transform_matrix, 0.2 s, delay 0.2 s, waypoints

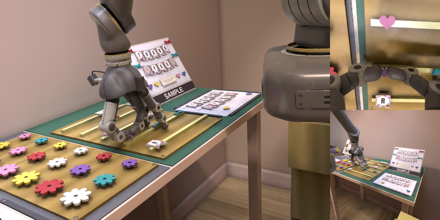R 481 -21 18, 0 -2 -100, -34 -94 2, 8, tips 0 -17 157, 30 100 173, 0 14 160, -30 102 173. Camera 151 700 321, 29 -91 -30, -96 -28 -9
matrix: 0.941 -0.340 -0.001 0.481 -0.339 -0.940 -0.024 -0.021 0.007 0.023 -1.000 0.018; gripper: 0.008; thumb: 0.000 -0.017 0.157; index: 0.030 0.100 0.173; middle: 0.000 0.014 0.160; ring: -0.030 0.102 0.173

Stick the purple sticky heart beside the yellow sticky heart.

matrix: 0.941 -0.340 -0.001 0.473 -0.340 -0.940 -0.024 -0.032 0.007 0.023 -1.000 0.043; gripper: 0.000; thumb: 0.000 -0.016 0.157; index: 0.030 0.109 0.169; middle: 0.000 0.014 0.159; ring: -0.030 0.109 0.168
